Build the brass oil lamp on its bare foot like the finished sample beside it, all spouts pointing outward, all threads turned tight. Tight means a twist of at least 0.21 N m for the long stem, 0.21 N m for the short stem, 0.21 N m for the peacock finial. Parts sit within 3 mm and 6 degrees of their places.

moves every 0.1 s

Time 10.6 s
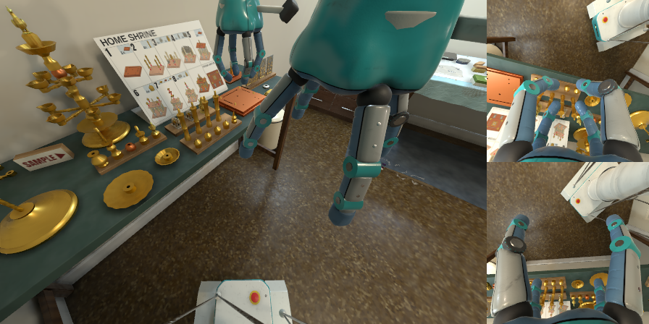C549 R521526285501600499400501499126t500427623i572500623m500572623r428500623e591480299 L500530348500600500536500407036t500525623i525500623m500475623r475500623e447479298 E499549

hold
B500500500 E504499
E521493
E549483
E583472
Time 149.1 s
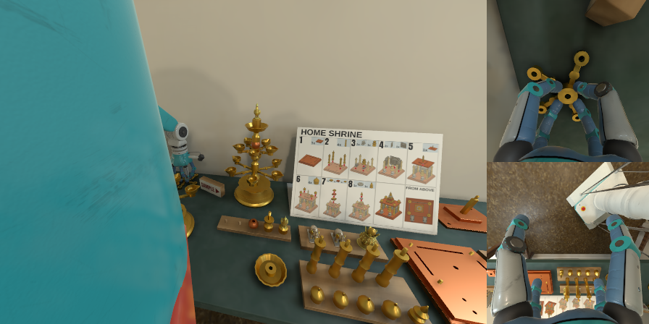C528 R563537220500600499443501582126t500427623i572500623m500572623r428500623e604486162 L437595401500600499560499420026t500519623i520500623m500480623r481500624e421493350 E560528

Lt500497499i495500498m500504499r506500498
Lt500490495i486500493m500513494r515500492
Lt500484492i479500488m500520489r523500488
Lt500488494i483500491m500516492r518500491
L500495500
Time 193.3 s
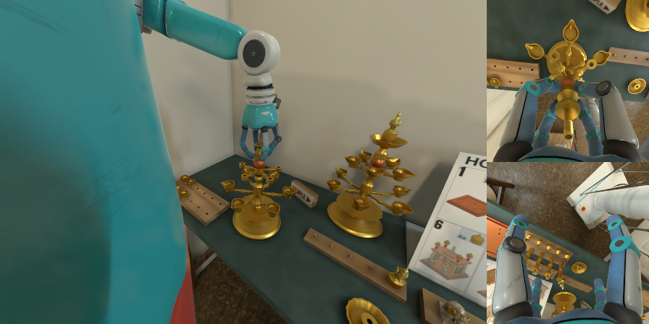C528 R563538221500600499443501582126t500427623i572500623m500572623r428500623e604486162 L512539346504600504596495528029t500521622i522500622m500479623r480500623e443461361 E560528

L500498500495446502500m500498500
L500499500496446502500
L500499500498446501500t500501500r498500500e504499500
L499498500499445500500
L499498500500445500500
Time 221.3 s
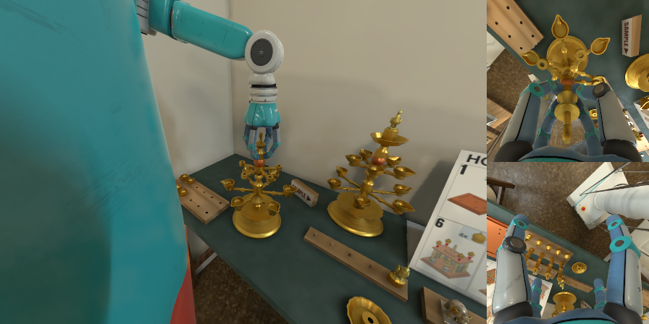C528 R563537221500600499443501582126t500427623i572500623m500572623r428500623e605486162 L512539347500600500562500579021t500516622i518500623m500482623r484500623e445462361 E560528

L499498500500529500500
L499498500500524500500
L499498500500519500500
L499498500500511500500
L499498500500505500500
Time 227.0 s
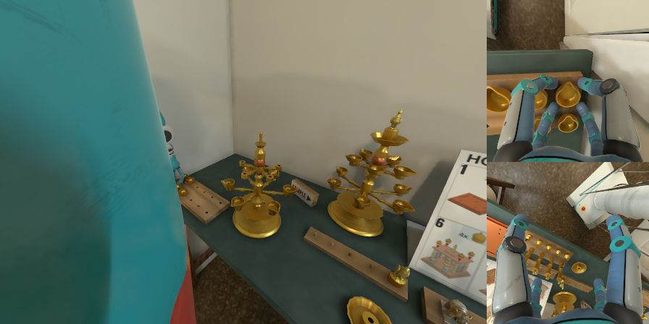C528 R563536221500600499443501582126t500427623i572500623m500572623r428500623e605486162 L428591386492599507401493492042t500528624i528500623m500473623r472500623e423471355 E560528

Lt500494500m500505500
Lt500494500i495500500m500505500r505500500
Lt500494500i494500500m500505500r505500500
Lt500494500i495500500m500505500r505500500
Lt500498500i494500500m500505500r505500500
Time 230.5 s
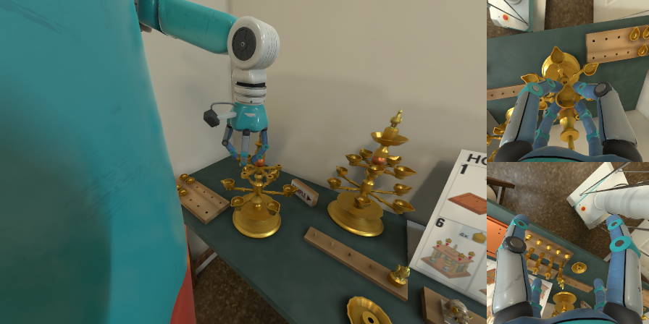C528 R563536221500600499443501582126t500427623i572500623m500572623r428500623e605486162 L502537337493599508400492506026t500519623i520500623m500479623r479500622e443460361 E560528

hold
hold
hold
L499502500
L499505500
L499508499
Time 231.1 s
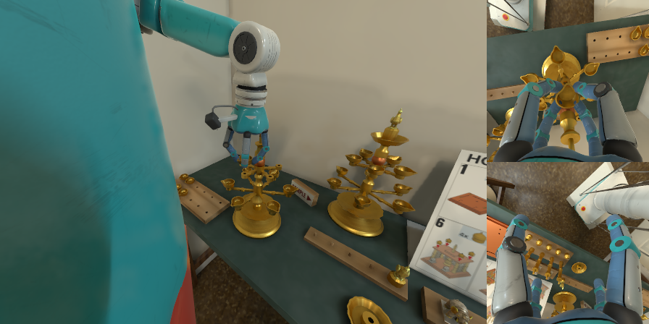C528 R563536221500600499443501582126t500427623i572500623m500572623r428500623e605486162 L502539337493599508400492506026t500519623i520500623m500479623r479500622e443461361 E560528

L498510499500500499500
L498509500
L499507500
L500506500
L500506500
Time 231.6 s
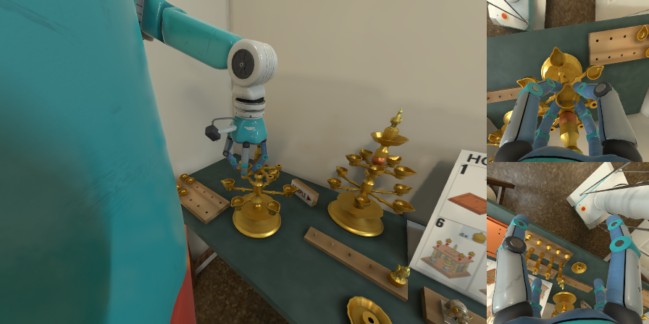C528 R563536221500600499443501582126t500427623i572500623m500572623r428500623e605486162 L502544337494599508400493506026t500519623i520500623m500479623r479500622e444464361 E560528

L500505499
L499503499
L499501500
hold
hold
L499499500500499500500t500492496i490500496m500511495r509500496
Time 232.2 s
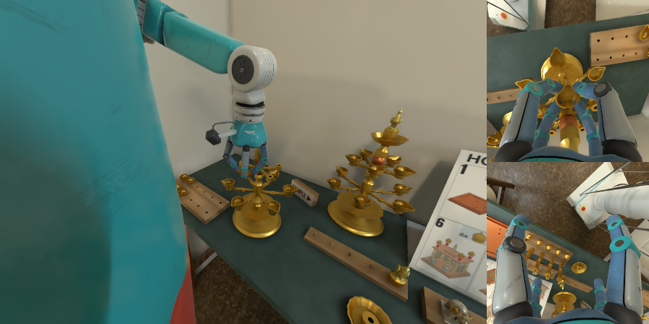C528 R563536221500600499443501582126t500427623i572500623m500572623r428500623e605486162 L502546337494599508400493506026t500519623i520500623m500479623r479500622e444465361 E560528

Lt500497499i497500499m500504499r503500499
Lt500501500i501500500m500499500r499500500
Lt500502500i502500500m500498500r498500500
Lt500503500i503500500m500497500r497500500
L500498499t500504500i504500500m500496500r496500500
L500496499t500506500i506500500m500494500r494500500
L500493500m500496500r497500500
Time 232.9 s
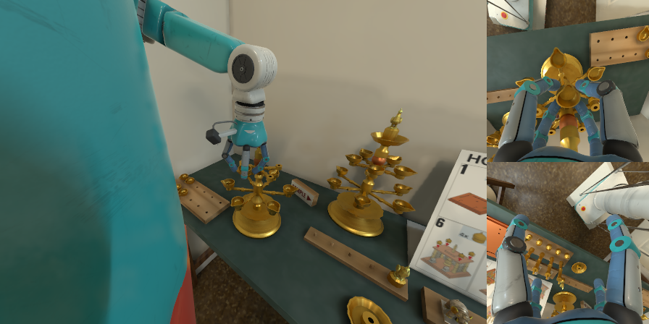C528 R563536221500600499443501582126t500427623i572500623m500572623r428500623e605486162 L502545337493599508400493505037t500525624i525500623m500475623r474500623e444465361 E560528

L499488500i503500500
L496483500
L488480500
L480480502
L476483512499499499500r499500501
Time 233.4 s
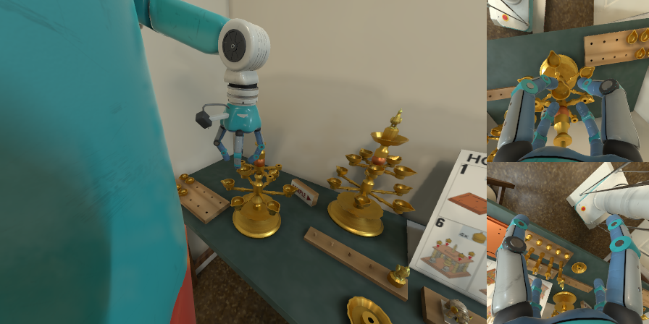C528 R563536221500600499443501582126t500427623i572500623m500572623r428500623e605486162 L497537338494599508400493505042t500528624i527500623m500472623r473500623e438457359 E560528

L476488523
L479502533499499499500
L481517538499498499500
L478528537499498499500
L473534532499498499500
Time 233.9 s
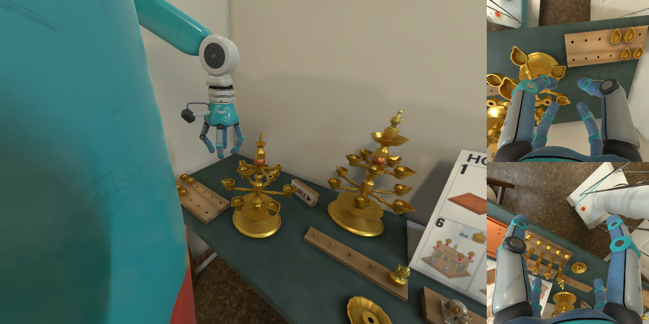C528 R563536221500600499443501582126t500427623i572500623m500572623r428500623e605486162 L486542355496600505400495502042t500528624i527500623m500472623r472500624e426450353 E560528

L468537526499498499500
L463538521499498498500
L460537517499497498500
L458536514499497499500
L456535512499498499500
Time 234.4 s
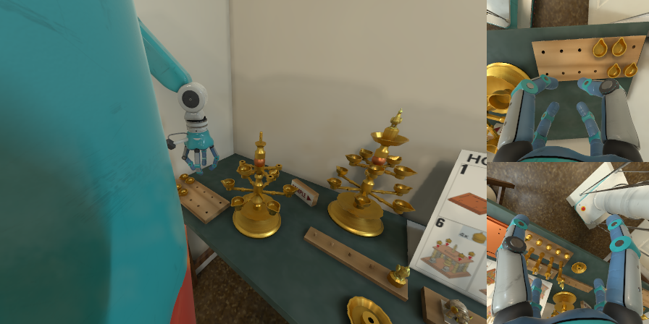C528 R563536221500600499443501582126t500427623i572500623m500572623r428500623e605486162 L466563366498600502400498497042t500528624i527500623m500472623r472500624e423452353 E560528

L454533511499498499500
L455529512499498499500
L457526514499498499500
L463520517499498499500
L471514518
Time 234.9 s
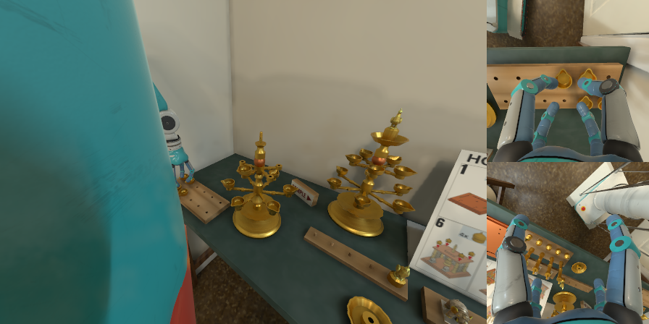C528 R563536221500600499443501582126t500427623i572500623m500572623r428500623e605486162 L442579374500600500400500493042t500528624i528500623m500472623r472500624e421459353 E560528

L481508515
L490503510500500500500
L496500505
hold
hold
hold
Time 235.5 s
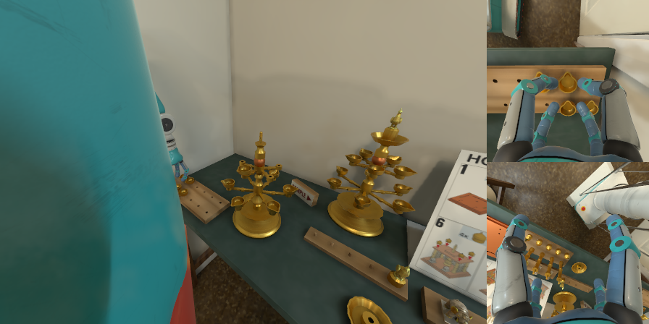C528 R563536221500600499443501582126t500427623i572500623m500572623r428500623e605486162 L437582379500600500400500493042t500528624i528500623m500472623r472500624e421461354 E560528

hold
L500504500
L500510500
L500515500e506514504
L500518500e506517504
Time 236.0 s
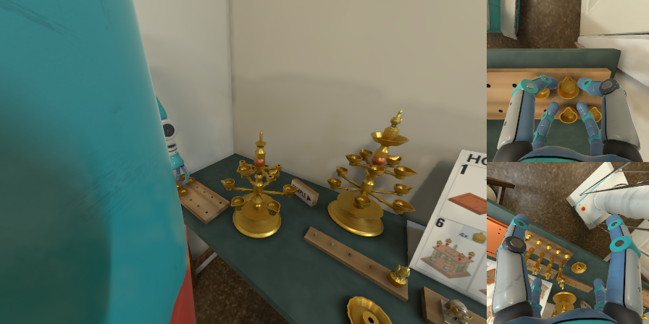C528 R563536221500600499443501582126t500427623i572500623m500572623r428500623e605486162 L437586379500600499400500493042t500528624i528500623m500472623r472500624e423465355 E560528

L500514500e505515503
L498508499
L500503500
hold
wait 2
Lt500494500i495500500m500505500r506500500
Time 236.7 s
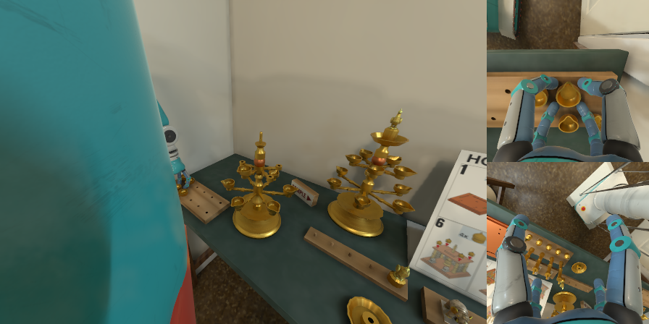C528 R563536221500600499443501582126t500427623i572500623m500572623r428500623e605486162 L437591379500600500400500493042t500528624i528500623m500472623r472500624e424470355 E560528

hold
Lt500494500i495500500m500505500r506500500
Lt500494500i495500500m500506500r507500500
Lt500494500i495500500m500506500r507500500
Lt500499499i495500500m500506500r507500499
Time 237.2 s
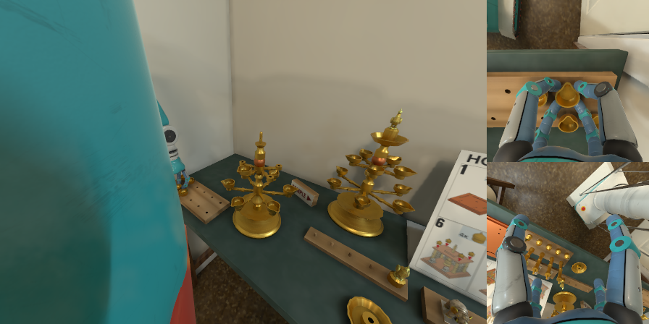C528 R563536221500600499443501582126t500427623i572500623m500572623r428500623e605486162 L437591379500600500400500493029t500521624i522500624m500478624r479500624e424470355 E560528

Lt500496498i496500498m500504498r505500497
Lt500492496i491500496m500509496r510500495
Lt500488495i487500493m500513493r514500493
Li486500493m500514493r515500493
L499497499i487500494
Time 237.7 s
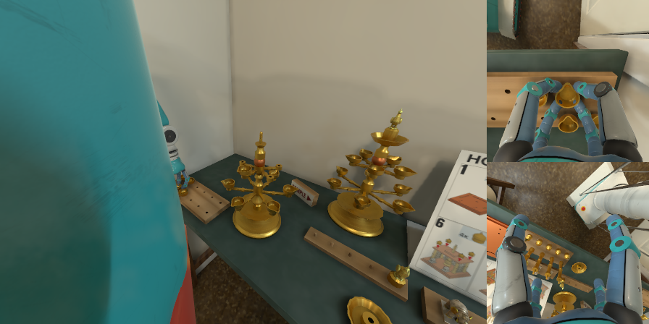C528 R563536221500600499443501582126t500427623i572500623m500572623r428500623e605486162 L437591379500600500400500493026t500520623i520500623m500480623r480500623e424470355 E560528

L500494499m500513494
L502488500
L507480501
L520474502500494499500
L535472505500484499500
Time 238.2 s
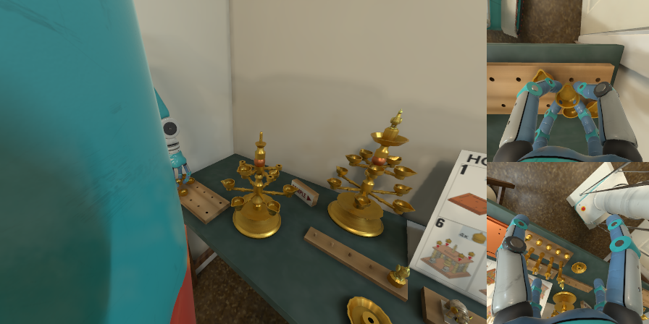C528 R563536221500600499443501582126t500427623i572500623m500572623r428500623e605486162 L441583379501600500401501489026t500520623i520500623m500480623r480500623e423463355 E560528

L545472506499475500500
L550472506499469500500
L551471504500466500500
L552470503500465500500
L552470501500465500500
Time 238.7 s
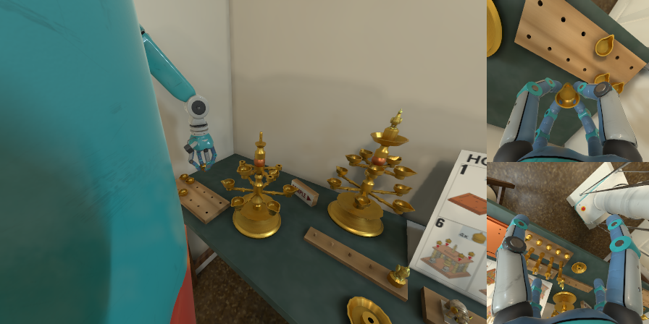C528 R563536221500600499443501582126t500427623i572500623m500572623r428500623e605486162 L468568382501600499422500438026t500520623i520500623m500480623r480500623e428459356 E560528

L552470499500465500500
L552471497500465500500
L552471494500465500500e522501507
L551470492500465500500e525500507
L550470489500466499500
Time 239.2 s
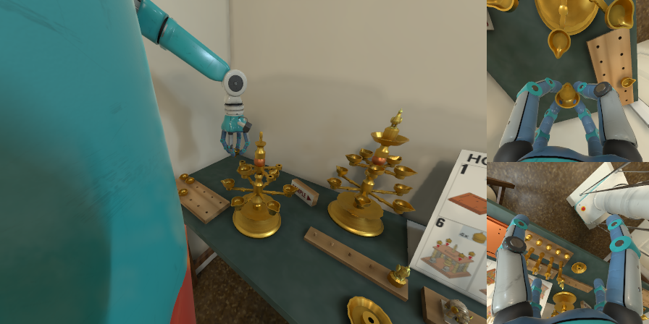C528 R563536221500600499443501582126t500427623i572500623m500572623r428500623e605486162 L494553381500600500470500405026t500520623i520500623m500480623r480500623e439459360 E560528

L549471485500465499500
L549471481500465500500
L547472475499465500500
L543474469500466500500
L535479462500467500500
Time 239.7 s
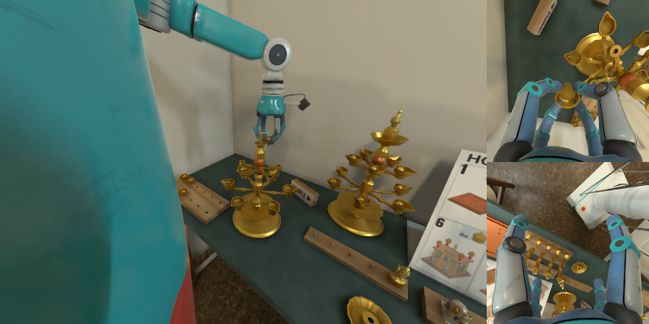C528 R563536221500600499443501582126t500427623i572500623m500572623r428500623e604486162 L523537368500600500540500408026t500520623i520500623m500480623r480500623e454461362 E560528

L524486457500468499500e521496500
L510494458500472499500
L496504465500478500500
L489509477499485500500
L488509488
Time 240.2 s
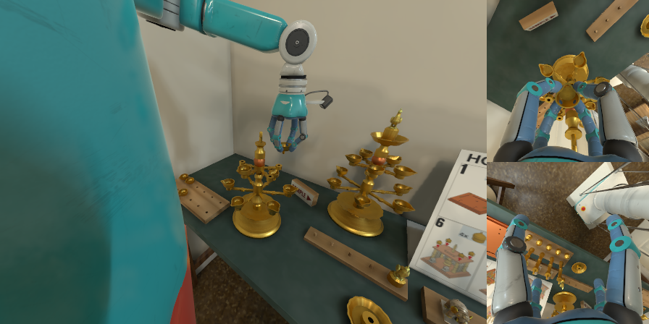C528 R563536221500600499443501582126t500427623i572500623m500572623r428500623e605486162 L528536349500600500576500435026t500520623i520500623m500480623r480500623e459460362 E560528

L492505495
hold
L499499500
L499499500
hold
L499500499
L500502499
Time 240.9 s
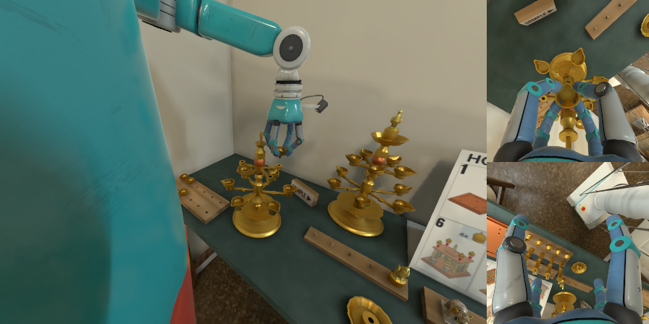C528 R563536221500600499443501582126t500427623i572500623m500572623r428500623e605486162 L526537348500600499577499436026t500520623i520500623m500480623r480500623e458460362 E560528

L500506499500499500500
L499509499
L499510499
L500508500
L500506500
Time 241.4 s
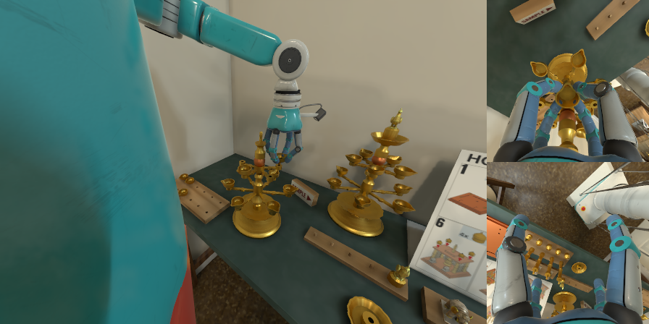C528 R563536221500600499443501582126t500427623i572500623m500572623r428500623e605486162 L526542348500600499578499437026t500520623i520500623m500480623r480500623e459463363 E560528

L499506499i488501495r514501494
L499506499i488501495r514501494
L500504500i488501495r514501494
L500501500i487501495r514501494
Li487501495r514501494
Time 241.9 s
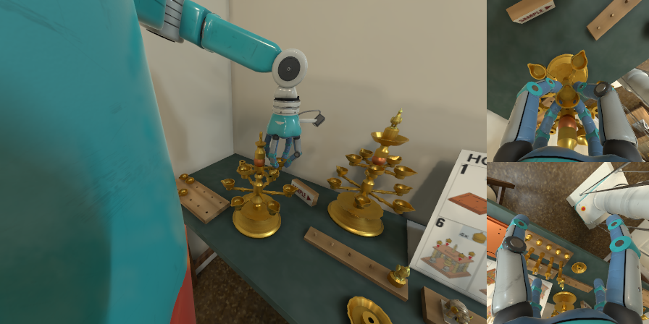C528 R563536221500600499443501582126t500427623i572500623m500572623r428500623e605486162 L526546348500600499578499437026t500520623i520500623m500480623r480500623e460465363 E560528

Li487501494r514501493
Li487501494r514501493
Li487501494r514501493
L499499500500499500500t500495498i493501498m500507498r507501498
Lt500501500i500500501m500501500r500500501
Lt500502500i502500500m500499500r499500500
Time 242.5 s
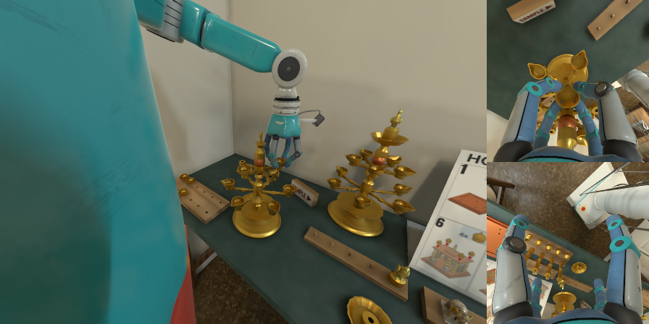C528 R563536221500600499443501582126t500427623i572500623m500572623r428500623e605486162 L526545348500600499578499438028t500521624i521500624m500479623r479500624e460465363 E560528

Lt500503500i503500500m500497500r498500500
Lt500503499i504500499m500496499r496500499
L500498499t500506500i506500500m500493500r493500500
L500496499t500505500i504500500m500495500r494500500
L500494500r496500500
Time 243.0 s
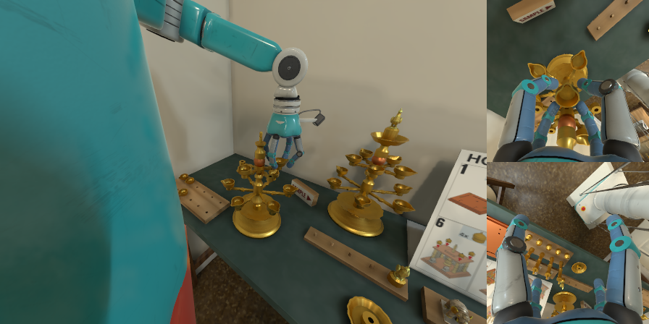C528 R563536221500600499443501582126t500427623i572500623m500572623r428500623e605486162 L526545347500600499578499438041t500527623i527500623m500473623r473500624e460464363 E560528

L501489501i501500500
L504480501
L508473508500502500500
L512471520501505500500
L508478534501507501500
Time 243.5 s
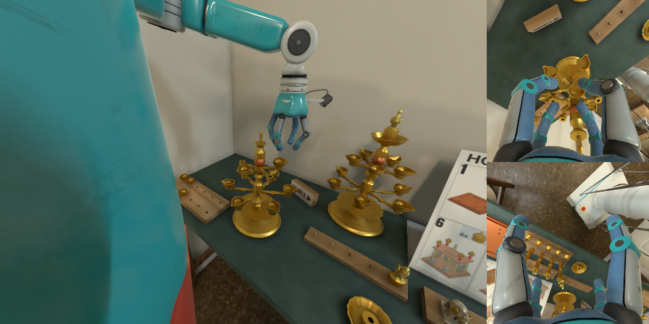C528 R563536221500600499443501582126t500427623i572500623m500572623r428500623e605486162 L530533354500600500575500434042t500528623i528500623m500472623r472500623e460461362 E560528

L499489545501508501500
L487501550501509501500e491498500
L477510550501510501500e487500500
L470516546501511501500e484504500
L465521542501512501500e484506500
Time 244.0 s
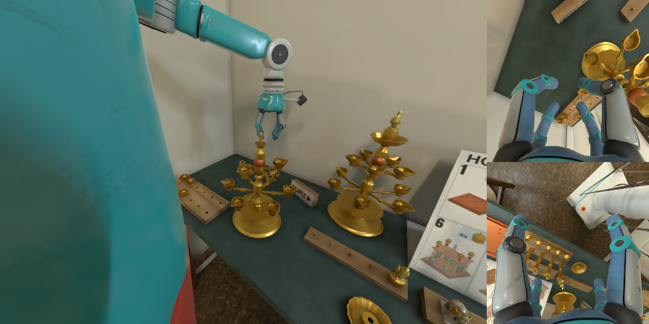C528 R563537221500600499443501582126t500427623i572500623m500572623r428500623e605486162 L520538380498600501561502421042t500528623i528500623m500472623r472500623e455461362 E560528

L460523538501511501500
L457524533501511501500
L455526528501511502500
L453526524501511502500
L451526519501511501500
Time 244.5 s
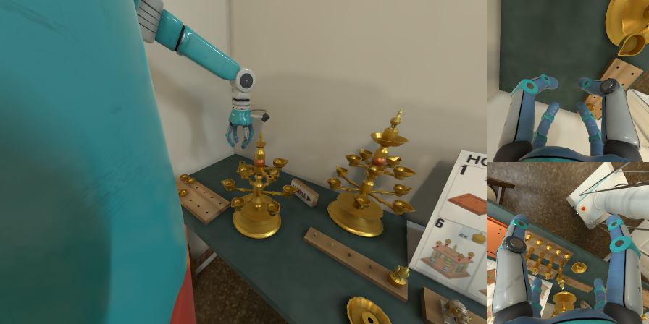C528 R563537221500600499443501582126t500427623i572500623m500572623r428500623e604486162 L496553397496600503544504410042t500528623i528500623m500472623r472500623e445464361 E560528

L450526516501511501500
L449527512501511502500
L448527508501511502500
L447526504500511502500
L446525501500511502500
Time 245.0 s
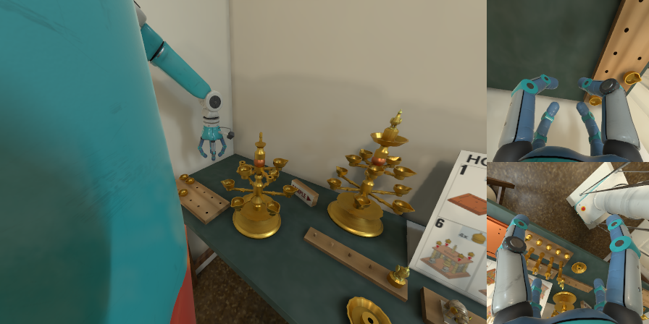C528 R563537221500600499443501582126t500427623i572500623m500572623r428500623e605486162 L467569402494600505524506403042t500528623i528500623m500472623r472500623e435466359 E560528

L447525497501511501500
L448523495501510501500
L452520492500509502500e490502496
L460517491500507502500e493501497
L471512493500505501500
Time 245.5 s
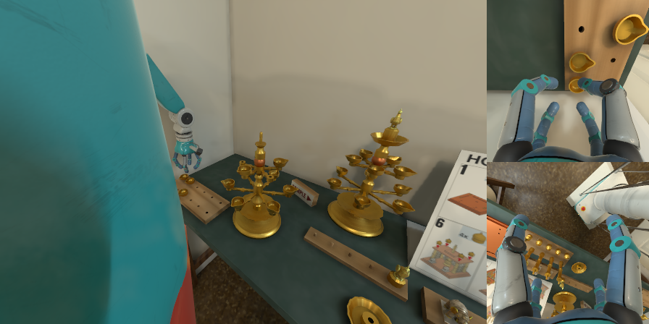C528 R563537221500600499443501582126t500427623i572500623m500572623r428500623e605486162 L442580398492599507507507401042t500528623i528500623m500472623r472500623e428468357 E560528

L481506495
L490502497
hold
hold
L500499500
hold
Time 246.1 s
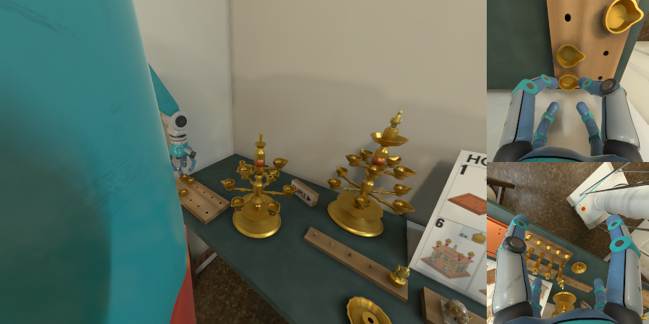C528 R563537221500600499443501582126t500427623i572500623m500572623r428500623e605486162 L438582398492599507506507400042t500528623i528500623m500472623r472500623e426468356 E560528

L500502499
L500506499
L499512500
L499518500
L499518499
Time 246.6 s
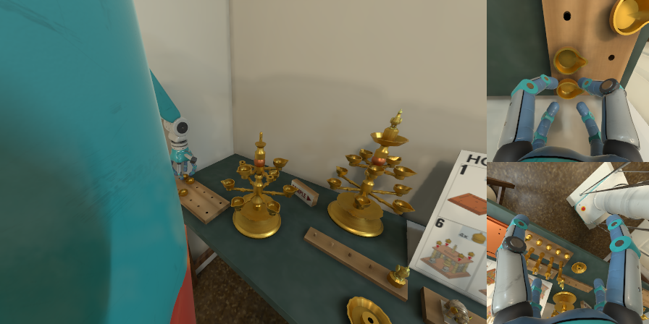C528 R563537221500600499443501582126t500427623i572500623m500572623r428500623e605486162 L438589397492599506506507400042t500528623i528500623m500472623r472500623e428473357 E560528

L500512499
L500505500
hold
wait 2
Lt500494500i495500500m500505500r506500500
hold
